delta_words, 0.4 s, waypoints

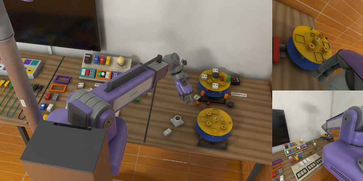R 258 1179 1076, 0 100 0, 63 0 -78, 37, tips 15 22 122, 24 73 123, 7 74 123, -9 31 78, -18 32 70. Base. Camera 1312, 0 72 69, 100 0 0

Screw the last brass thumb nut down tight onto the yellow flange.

R left 48 away 60 ccw 39 open 1t500500500i500499499m500501500r500500499l500500501 B500500500
